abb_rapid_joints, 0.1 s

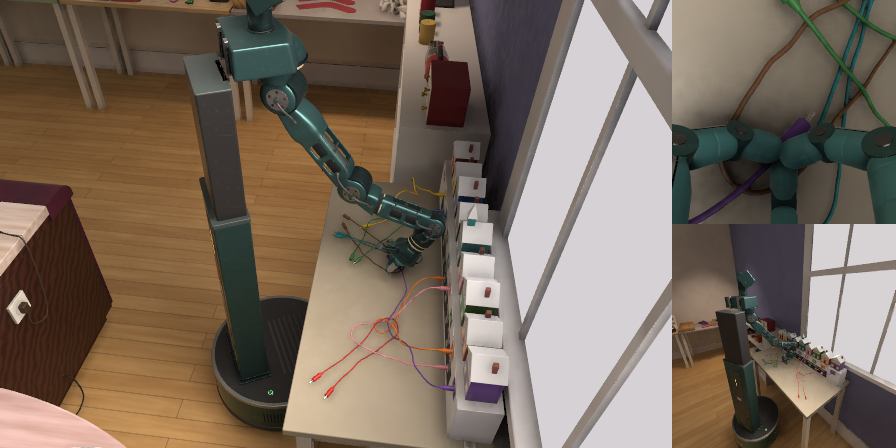R joints 35 31 46 -17 -108 -87, 373 -172 22, -11 55 -83, 77 57 28, 2, tips 0 -11 136, 5 3 133, -10 6 136. Torso joints 736. Base. Camera -235 -1268 1309, 26 69 -67, 94 -33 2
MoveAbsJ [34.7,31.1,45.8,-17.4,-107.8,-87.3], vmax, fine, tool0;
g_MoveTo 2.4;
Set_thumb [0.0,-10.7,136.3];
Set_index [5.5,3.2,133.5];
Set_middle [-9.9,5.7,136.1];
Set_torso [736.4];
Set_base [0.0,0.0,0.0];

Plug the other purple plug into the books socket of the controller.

MoveAbsJ [34.7,30.9,47.1,-17.4,-109.1,-87.6], vmax, fine, tool0;
g_MoveTo 0.0;
Set_thumb [0.0,-6.3,133.7];
Set_index [2.7,1.3,132.6];
Set_middle [-4.5,2.0,132.1];
